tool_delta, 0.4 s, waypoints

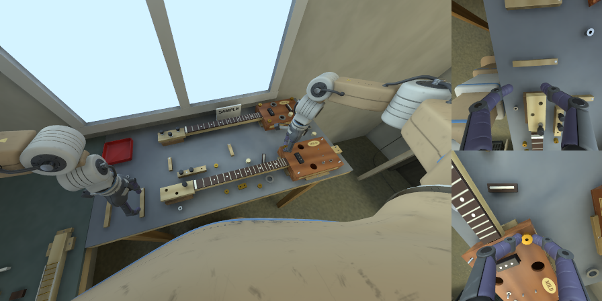R 278 579 390, 0 100 0, 22 0 98, 13, tips 0 -15 146, 0 15 146. L -312 545 139, 0 100 0, -25 0 97, 47, tips 0 32 146, 0 -32 146. Base. Head -14 57. Camera 647, 0 84 54, 100 0 0

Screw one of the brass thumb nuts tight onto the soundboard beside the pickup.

R500500501500500479508t500495500i500504500 L500500500500500500501t500500500i500499500 B500500500 E500500
